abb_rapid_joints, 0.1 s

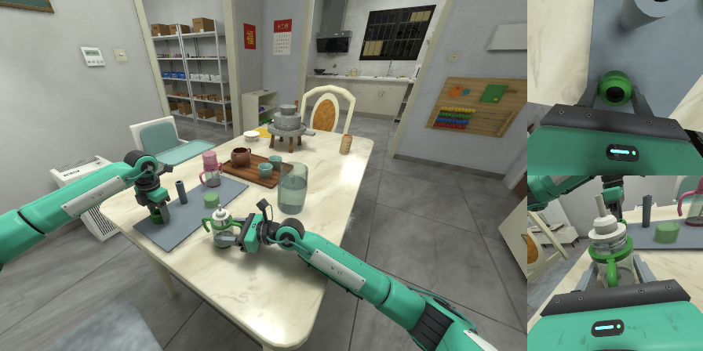R joints 49 16 -63 101 -104 32 -23, 541 189 810, 13 97 -21, 99 -14 0, 65. L joints 68 62 -61 93 -101 100 6, 599 448 787, 0 1 -100, -37 -93 -1, 59. Torso joints 449. Base. Camera 144 14 1263, 85 11 -52, 13 -99 0
T_ROB_R: MoveAbsJ [49.2,16.0,-63.5,100.8,-103.7,31.8,-23.4], vmax, fine, tool0;
T_ROB_R: g_MoveTo 65.1;
T_ROB_L: MoveAbsJ [68.0,61.9,-61.5,92.8,-100.7,99.7,5.9], vmax, fine, tool0;
T_ROB_L: g_MoveTo 59.0;
Set_torso [448.9];
Set_base [0.0,0.0,0.0];

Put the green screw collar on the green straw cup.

T_ROB_R: g_MoveTo 55.2;
T_ROB_L: MoveAbsJ [68.5,61.9,-61.3,92.8,-100.5,100.3,6.4], vmax, fine, tool0;
T_ROB_L: g_MoveTo 49.2;
